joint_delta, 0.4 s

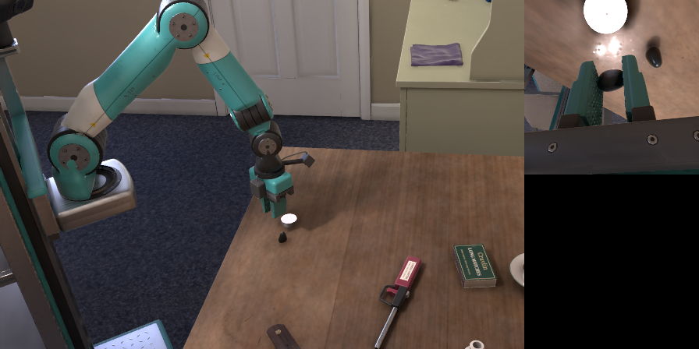R joints 18 43 120 0 17 -33, 604 -222 814, 0 0 -100, 26 -97 0, 22. Torso joints 656. Camera 188 -1298 1659, 29 79 -54, 91 -41 -11

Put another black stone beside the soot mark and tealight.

R408563368500570592479
